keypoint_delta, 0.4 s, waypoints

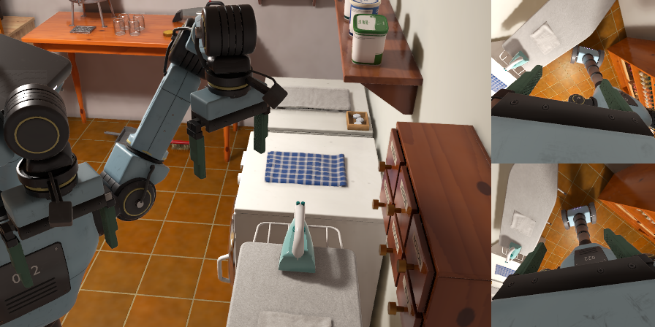R -239 489 527, 0 100 0, -78 0 -62, 110. L -24 445 712, 0 100 0, -78 0 -62, 110. Camera 627, 0 54 84, 100 0 0

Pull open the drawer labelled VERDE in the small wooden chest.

L506505503541501523471499473
